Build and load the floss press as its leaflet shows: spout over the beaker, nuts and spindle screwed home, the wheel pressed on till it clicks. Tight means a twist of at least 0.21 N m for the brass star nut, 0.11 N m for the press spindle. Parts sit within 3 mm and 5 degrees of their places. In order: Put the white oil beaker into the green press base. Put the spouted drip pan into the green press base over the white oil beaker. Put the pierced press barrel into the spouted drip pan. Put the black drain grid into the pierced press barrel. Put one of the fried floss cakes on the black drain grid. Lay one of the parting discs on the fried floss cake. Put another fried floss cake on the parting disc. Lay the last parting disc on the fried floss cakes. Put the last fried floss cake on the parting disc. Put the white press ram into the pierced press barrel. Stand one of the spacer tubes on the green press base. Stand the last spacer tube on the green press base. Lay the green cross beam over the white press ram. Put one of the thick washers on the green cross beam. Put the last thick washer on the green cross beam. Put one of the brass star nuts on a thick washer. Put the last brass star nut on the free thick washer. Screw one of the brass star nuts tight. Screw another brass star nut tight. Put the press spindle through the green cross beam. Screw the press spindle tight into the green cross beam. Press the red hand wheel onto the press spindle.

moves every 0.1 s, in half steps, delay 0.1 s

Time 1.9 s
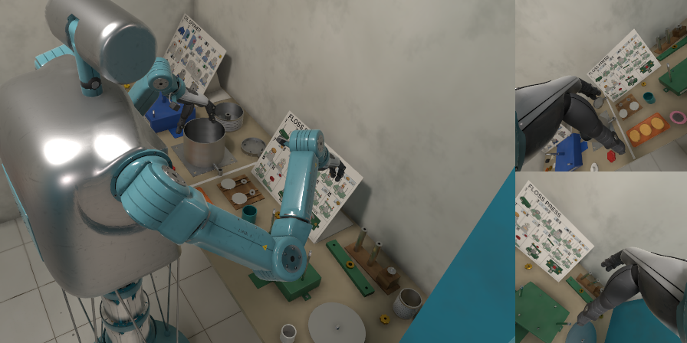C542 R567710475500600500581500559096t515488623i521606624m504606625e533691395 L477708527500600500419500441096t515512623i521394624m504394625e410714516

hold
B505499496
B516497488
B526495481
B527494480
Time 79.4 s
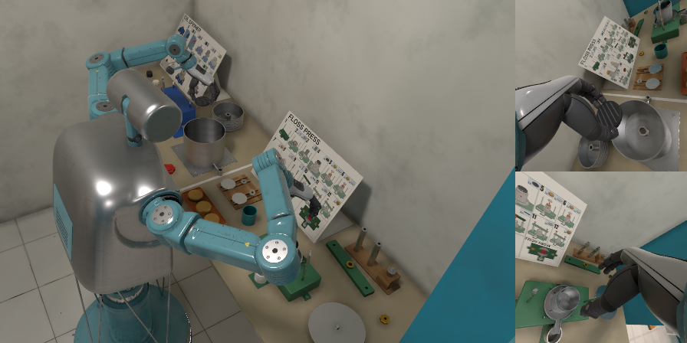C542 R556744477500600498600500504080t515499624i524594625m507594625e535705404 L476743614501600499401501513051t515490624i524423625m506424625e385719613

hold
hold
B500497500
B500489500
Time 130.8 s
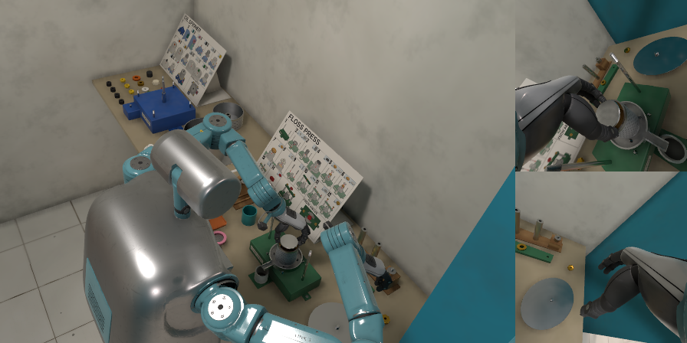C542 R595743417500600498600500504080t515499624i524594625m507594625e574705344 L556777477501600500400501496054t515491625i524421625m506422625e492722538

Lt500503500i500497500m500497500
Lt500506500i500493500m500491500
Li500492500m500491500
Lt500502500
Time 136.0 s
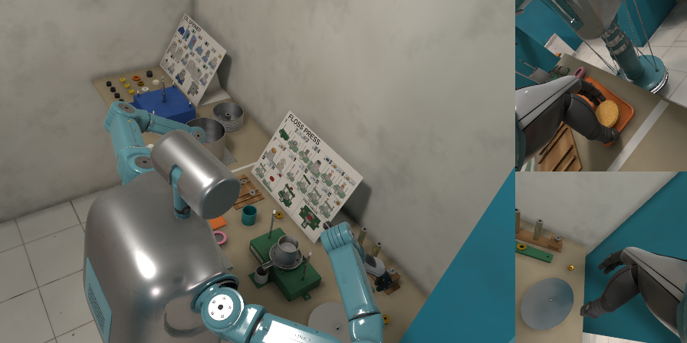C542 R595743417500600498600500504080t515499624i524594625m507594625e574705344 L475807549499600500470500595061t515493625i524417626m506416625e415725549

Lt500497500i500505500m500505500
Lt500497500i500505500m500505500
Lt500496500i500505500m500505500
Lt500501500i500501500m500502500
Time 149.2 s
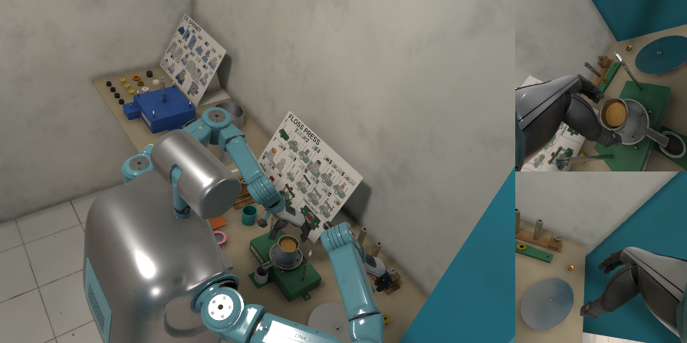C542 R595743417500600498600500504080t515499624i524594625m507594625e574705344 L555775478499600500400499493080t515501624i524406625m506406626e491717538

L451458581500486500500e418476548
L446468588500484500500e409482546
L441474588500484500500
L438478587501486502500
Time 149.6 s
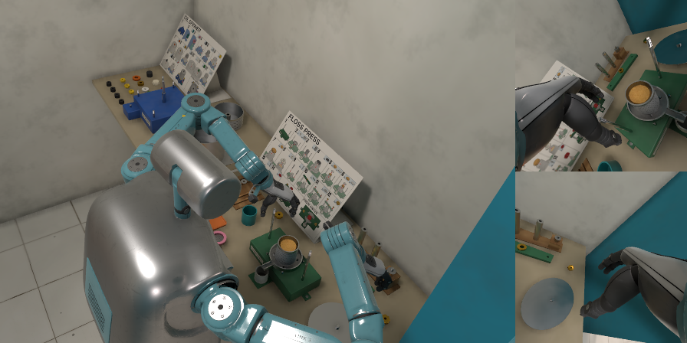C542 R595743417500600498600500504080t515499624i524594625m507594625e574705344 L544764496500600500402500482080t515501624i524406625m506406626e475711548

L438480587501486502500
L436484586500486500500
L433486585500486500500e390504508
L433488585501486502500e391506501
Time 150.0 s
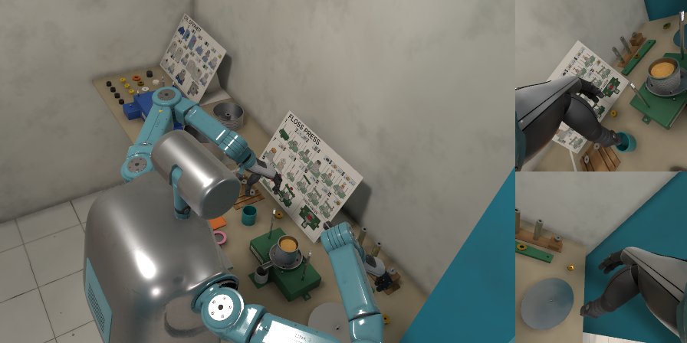C542 R595743417500600498600500504080t515499624i524594625m507594625e574705344 L531760515500600499404500472080t515501624i524406625m506406626e452712554

L432490583501484502500e392512494
L431492584501484502500
L430492582500486500500
L429494580500486500500
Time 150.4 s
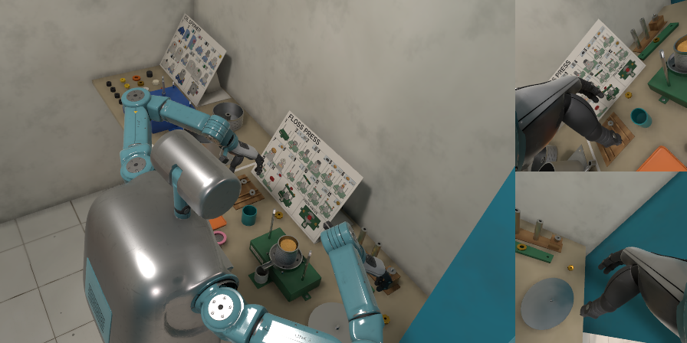C542 R595743417500600498600500504080t515499624i524594625m507594625e574705344 L516758533500600500408500462080t515501624i524406625m506406626e429714553

L427496581501484502500
L424496580501484502500
L424498579500486500500
L424500579500486500500
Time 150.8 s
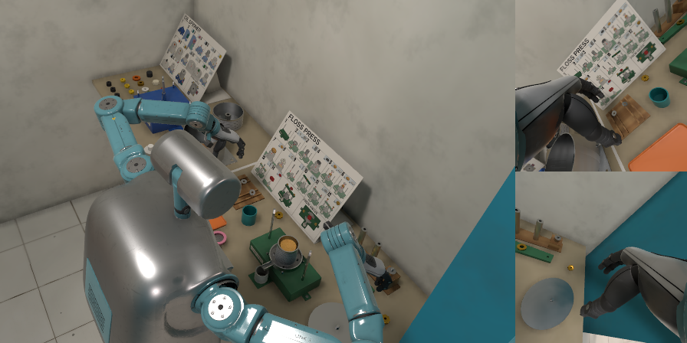C542 R595743417500600498600500504080t515499624i524594625m507594625e574705344 L500757550500600499412500452080t515501624i524406625m506406626e409719546

L423502577501484502500e442520460
L422502575501484502500e450524463
L421504573500486500500e455522463
L420506571500486500500e462516465
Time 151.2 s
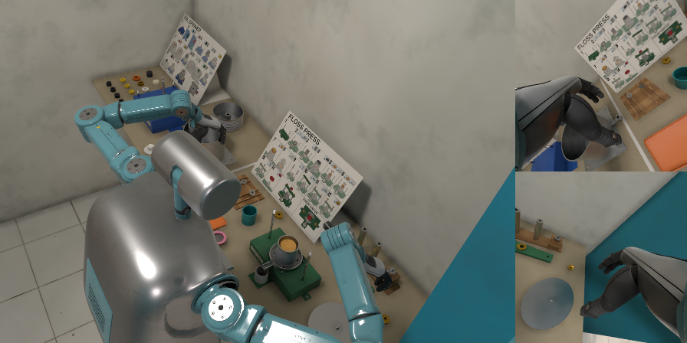C542 R595743417500600498600500504080t515499624i524594625m507594625e575705344 L484758567500600499418500443080t515501624i524406625m506406626e396724537

L418510570501484502500e467512467
L418514570501484502500e473512470
L418516570503486501500e477512473
L416518567502486499500e480510476
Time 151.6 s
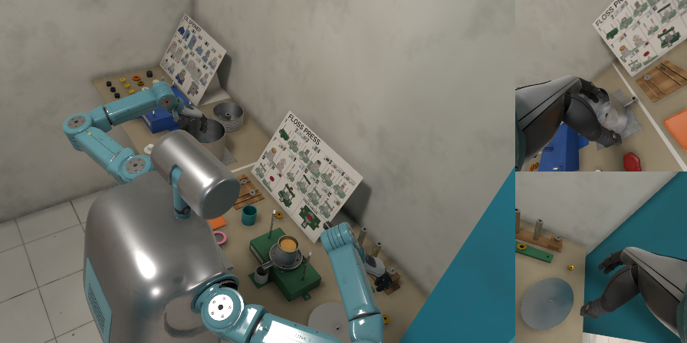C542 R595744417500600498600500504080t515499624i524594625m507594625e574705344 L467760582500600499425500434080t515501624i524406625m506406626e389727530

L415522565500484500500e485508481
L414526563501484502500e489506485
L416532562501486502500e491506489
L417538559502486499500e494506492
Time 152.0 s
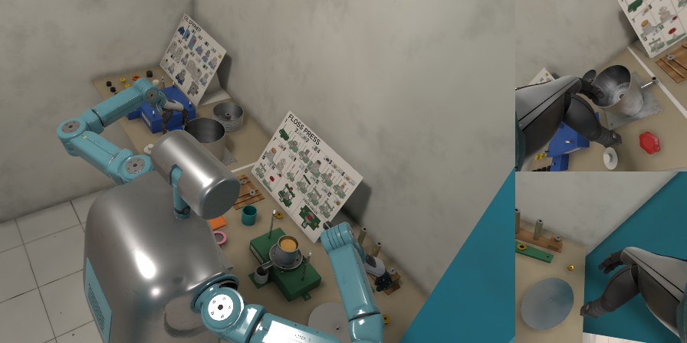C542 R595743417500600498600500504080t515499624i524594625m507594625e574705344 L448765596500600499432500426080t515501624i524406625m506406626e385729526

L419546554502484499500e495506494
L421556549501484502500e497506499
Re501500502 L429566543501486502500e503510501
L440578536501486502500e505514502
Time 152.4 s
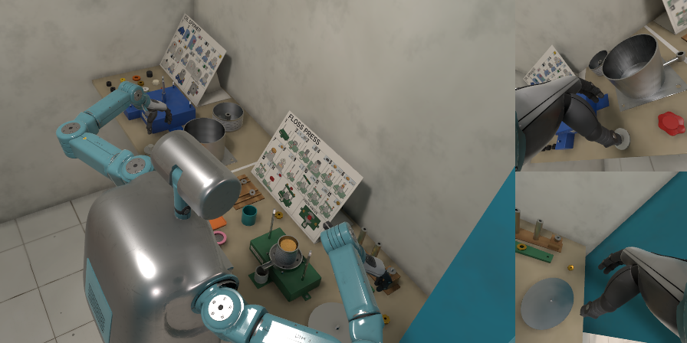C542 R595743417500600498600500504080t515499624i524594625m507594625e575705344 L432776608500600499441500419080t515501624i524406625m506406626e384730525

L455584527502484499500
L472580517502484499500
L486564508501486502500
L493544503501490502500
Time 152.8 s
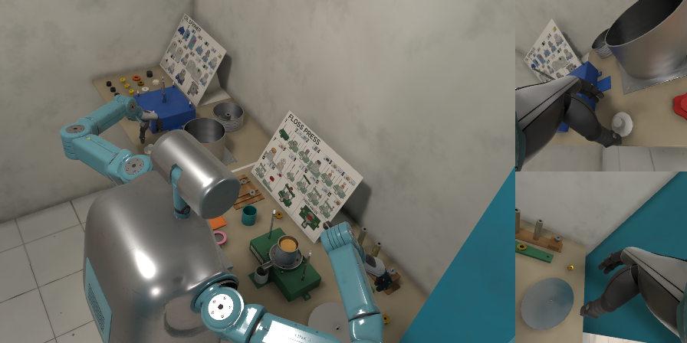C542 R595743417500600498600500504080t515499624i524594625m507594625e574705344 L423791612501600500449500414080t515501624i524406625m506406626e386732526

L498524501502494499500
L500508500
hold
hold
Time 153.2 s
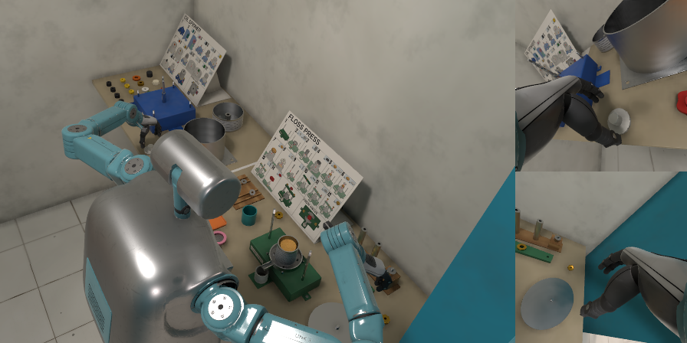C542 R595743417500600498600500504080t515499624i524594625m507594625e575705344 L422797613501600500453501412080t515501624i524406625m506406626e386733526

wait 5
Lt500494500i500506500m500505500
Lt500488500i500512500m500511500
Lt500488500i500513500m500512500
Lt500489500i500513500m500512500
Lt500490500i500505500m500507500
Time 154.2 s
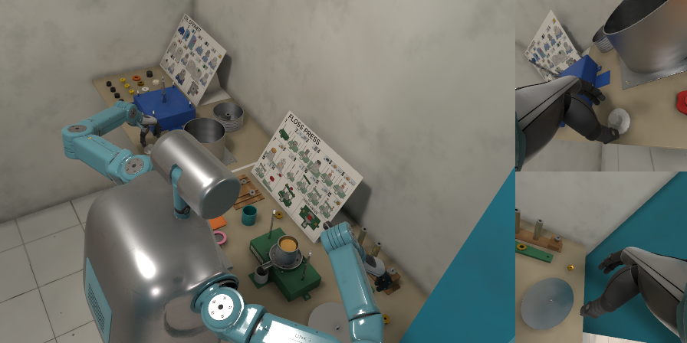C542 R595743417500600498600500504080t515499624i524594625m507594625e574705344 L422797613501600500453501412060t515491624i524417625m506415626e386733526

Lt500497500i500505500m500506499
Lt500497500m500504499
Lt500501500i499500500m500501500
Lt500496500i499502500m500502500
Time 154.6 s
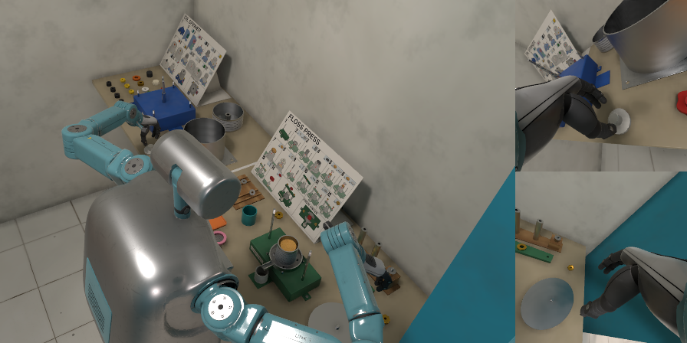C542 R595743417500600498600500504080t515499624i524594625m507594625e574705344 L422797613501600500453501412044t515483624i524425625m506425625e386733526

Lt500498500i500501500m500501500
Lt500496500i500502500m500502500
Lt500499500i501500500m500501500
L500506500498498501500
L499516498i500499500m500499500
L499528498
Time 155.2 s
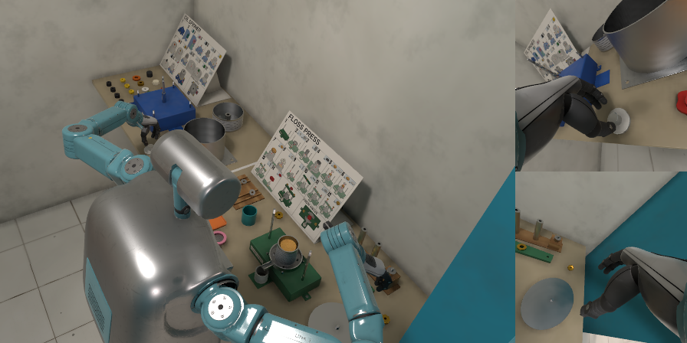C542 R595743417500600498600500504080t515499624i524594625m507594625e574705344 L422798613500600500454500411039t515480624i524426625m506426625e386733527

L500540500501498502500
L500538500
L500528500
L500514500
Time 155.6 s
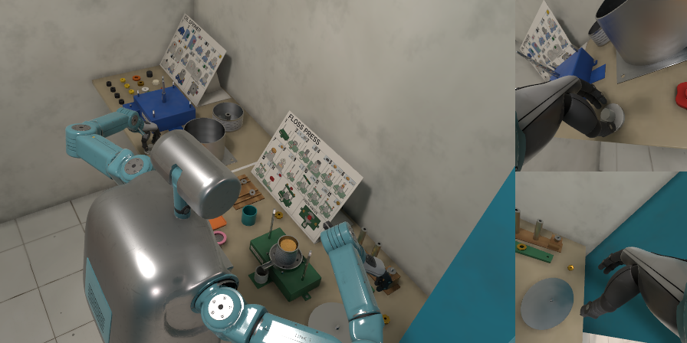C542 R595743417500600498600500504080t515499624i524594625m507594625e574705344 L422805613499600500455500411040t515481624i524425625m506425625e388733528

hold
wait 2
Lt500495500i500505500m500505500
hold
Lt500495500i500505500m500505500
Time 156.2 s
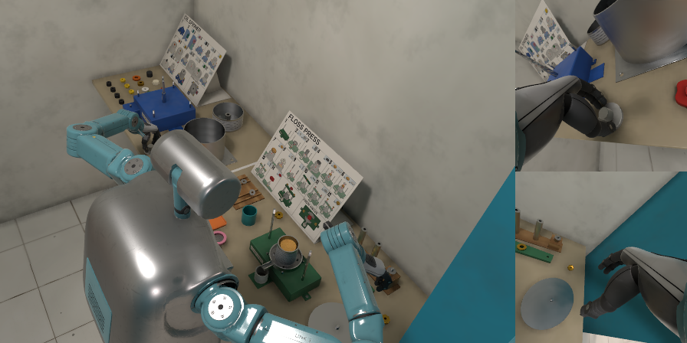C542 R595743417500600498600500504080t515499624i524594625m507594625e574705344 L422806613499600500455500411038t515480624i524426625m506426625e388734528

Lt500496500i500505500m500505500
Lt500496500i500505500m500505500
Lt500496500i500505500m500505500
Lt500495500i500505500m500505500
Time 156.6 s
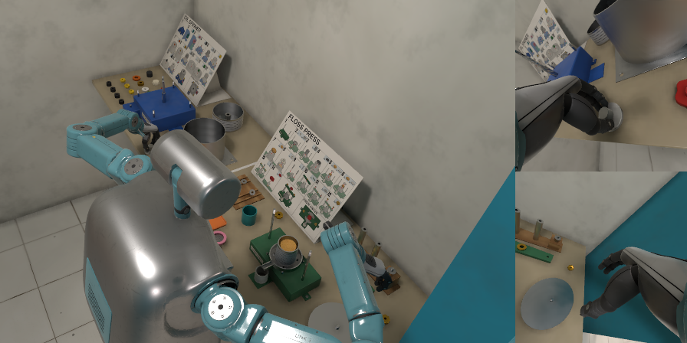C542 R595743417500600498600500504080t515499624i524594625m507594625e574705344 L422806613499600500455500411026t515474625i524433625m506433625e388734528

Lt500495500i500505500m500505500
Lt499500500i500505500m500505500
Lt500496498i499502499m500502499
L500502500t501490497i499503499m500503498
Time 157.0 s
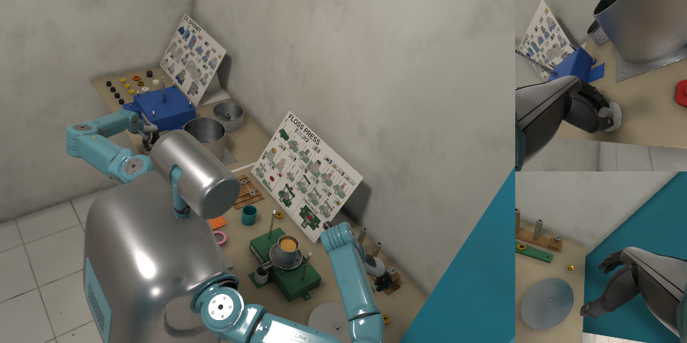C542 R595743417500600498600500504080t515499624i524594625m507594625e574705344 L422806613499600500455500411019t515472625i524438626m506438626e388734528

Lt502484495i499504498m500504497
L500494500500502500500t501486496e498508496
L500480500500506500500i499506498m500506498
L504458498500510500500t501488497i499507498
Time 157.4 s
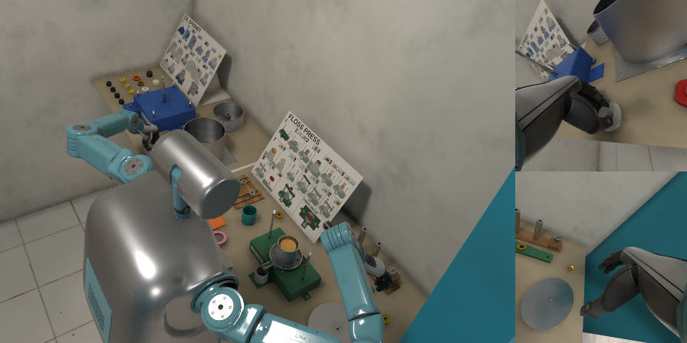C542 R595743417500600498600500504080t515499624i524594625m507594625e575705344 L422806613499600500454500411017t516469624i524437625m507437625e388734528

L508438494500512500500
L521420488500514500500
L536410482498514501500
L550410471498514501500e492490493
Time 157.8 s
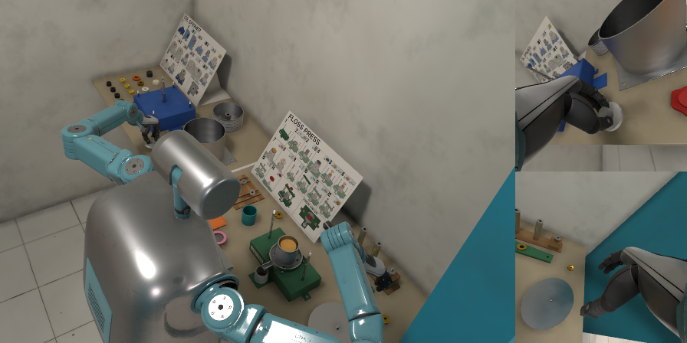C542 R595743417500600498600500504080t515499624i524594625m507594625e575705344 L424794611499600500447500415017t515470624i524438625m507438625e386732526

L562416463499514498500
L569424458499514498500
L574434451498514501500
L581442446500514500500
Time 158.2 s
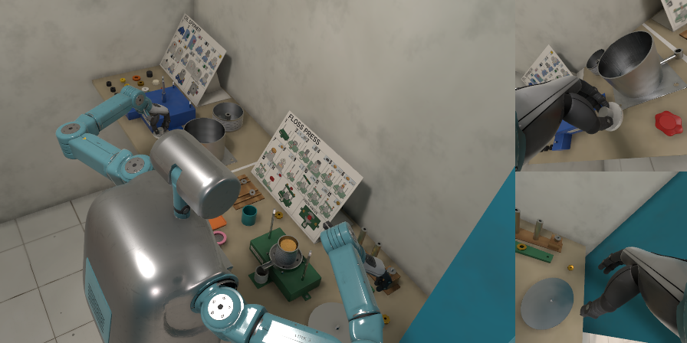C542 R595743417500600498600500504080t515499624i524594625m507594625e574705344 L437776604500600500439500421017t515470624i524438625m507438625e384730524

L582448443500514500500e507496510
L583454441499514498500e513498514
L584458438499514498500e515494518
L585464435497514499500e517490523
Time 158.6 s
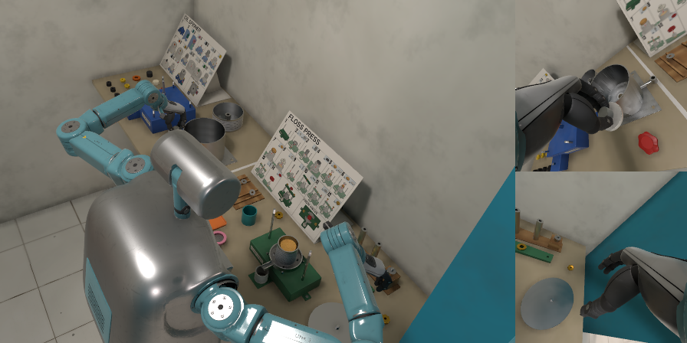C542 R595743417500600498600500504080t515499624i524594625m507594625e575705344 L454764592499600501431500428017t515470624i524438625m507438625e385728526

L584466433498514501500e520490526
L583470432500514500500
L582472430499514498500
L582474428497514499500
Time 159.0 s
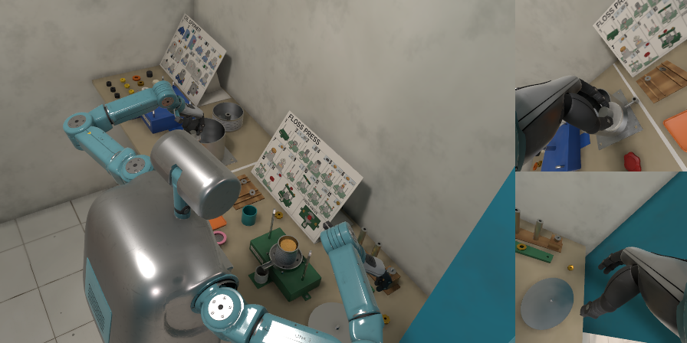C542 R595743417500600498600500504080t515499624i524594625m507594625e575705344 L472757577499600501424500435017t515470624i524438625m507438625e390726532

L582476428498514501500
L581480426500516500500
L582482423499516498500
L579484422499514498500
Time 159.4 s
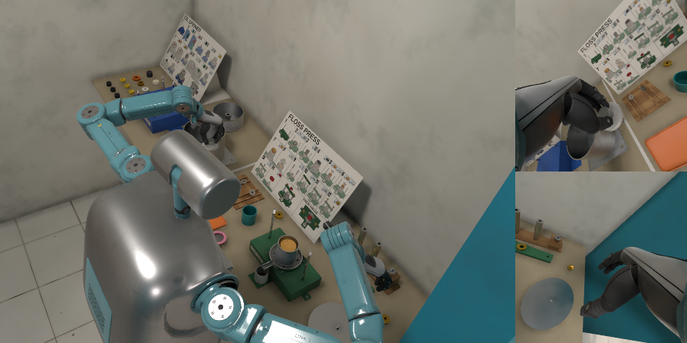C542 R595743417500600498600500504080t515499624i524594625m507594625e575705344 L489752562499600500417499444017t515470624i524438625m507438625e399721540

L578484421500514500500
L577488419500514500500
L577490419499514498500e586468536
L575492418497514499500e591466531
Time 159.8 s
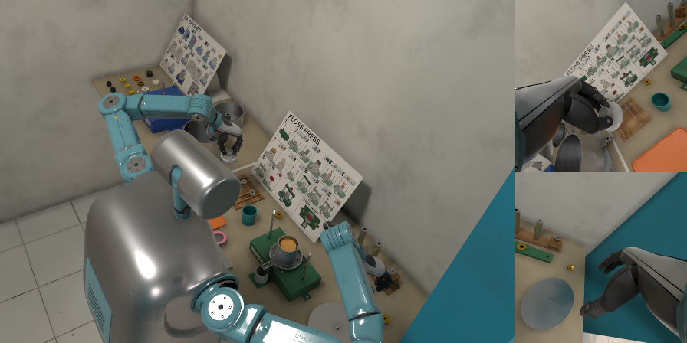C542 R595743417500600498600500504080t515499624i524594625m507594625e575705344 L506749545499600501412500452017t515470624i524438625m507438625e415717549

L574492416500514500500e599464525
L573496414500514500500
L573496414499514498500
L569500414499514498500
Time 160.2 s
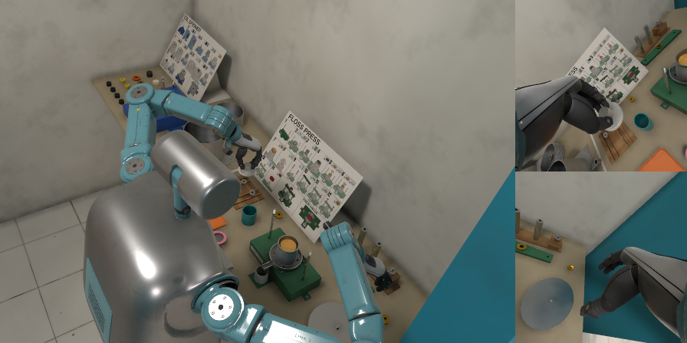C542 R595744417500600498600500504080t515499624i524594625m507594625e575705344 L521747526499600500408499462017t515470624i524438625m507438625e436709554

L568504412500514500500
L567508410500514500500e606476483
L566510409499514498500
L563516410499514498500
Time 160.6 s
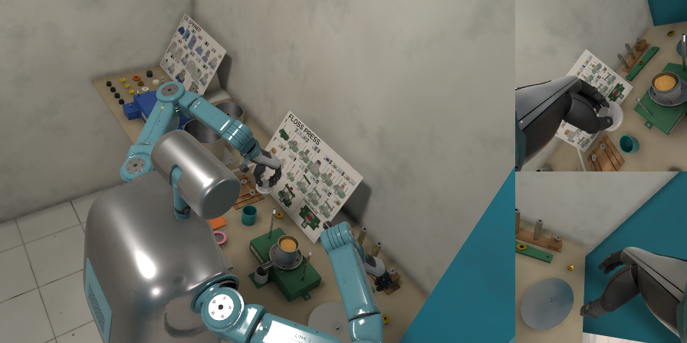C542 R595743417500600498600500504080t515499624i524594625m507594625e575705344 L536748508499600500404499471017t515470624i524438625m507438625e460704552

L560524409500514500500
L557534413499514498500
L553546414499516498500e583516456
L542554428499516498500e566522461
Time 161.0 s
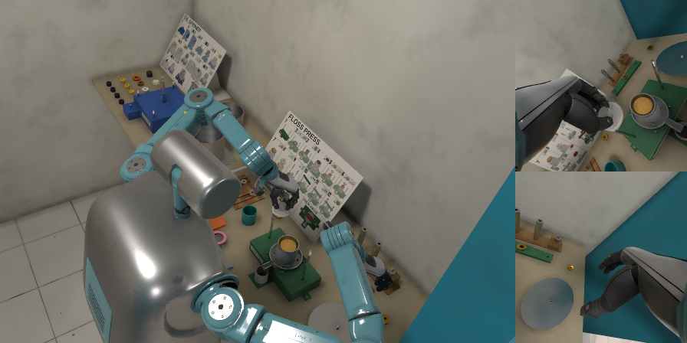C542 R595743417500600498600500504080t515499624i524594625m507594625e575705344 L547752490499600501402499480017t515470624i524438625m507438625e482704543

L528560450499514498500e545530473
L514554472499512498500
L506538489500510500500
L501520497500508500500
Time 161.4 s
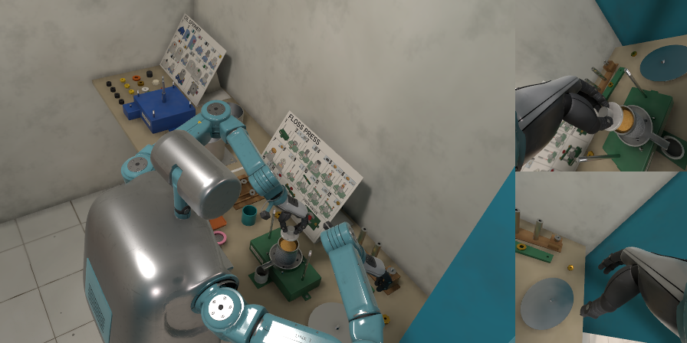C542 R595743417500600498600500504080t515499624i524594625m507594625e575705344 L555765476499600501400499491017t515470624i524438625m507438625e492710537

L500508500
hold
hold
hold
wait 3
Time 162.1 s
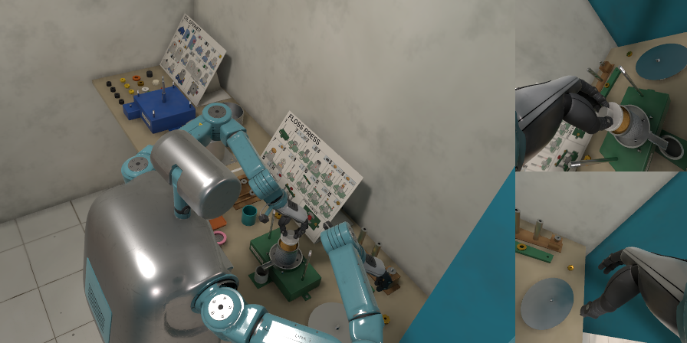C542 R595743417500600498600500504080t515499624i524594625m507594625e575705344 L555767476499600501400499495017t515470624i524438625m507438625e492712537

hold
L501506502
L503514501
L502524499
L500528500
L500530500
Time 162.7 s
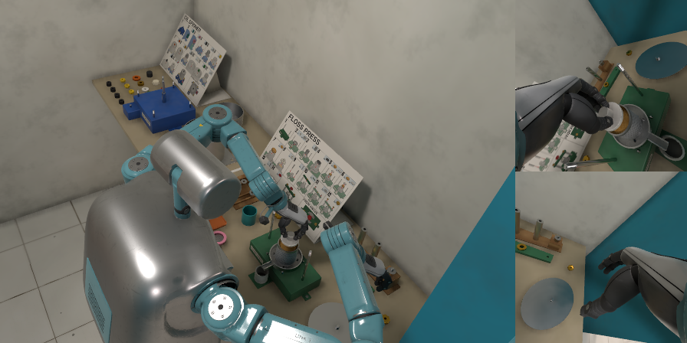C542 R595743417500600498600500504080t515499624i524594625m507594625e575705344 L556769476499600501400499495017t515470624i524438625m507438625e493714537

L500530500
L500522500
L500514500
hold
